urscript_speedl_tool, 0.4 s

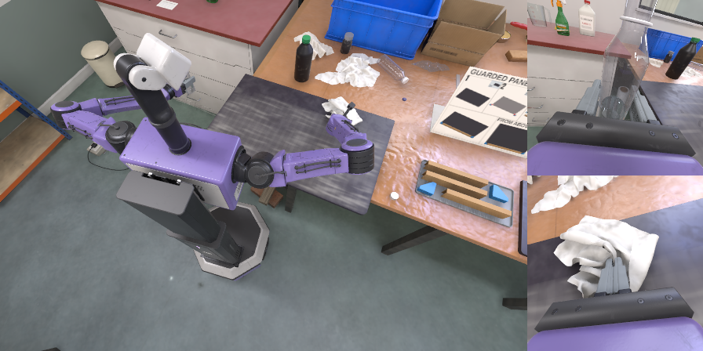R 353 969 779, 37 65 66, 87 1 -49, 3. L -409 860 981, 55 14 82, 83 0 -56, 50. Base. Camera 1823, -3 90 44, 100 4 0

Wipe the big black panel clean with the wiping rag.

speedl(in_tool([0.026, 0.297, 0.030, -0.43, 0.11, 0.34]), a=5) # right
rq_move(255) # right
speedl(in_tool([0.000, 0.000, 0.000, 0.00, 0.00, 0.00]), a=5) # left
rq_move(136) # left
set_base([0.000, 0.000, 0.000])
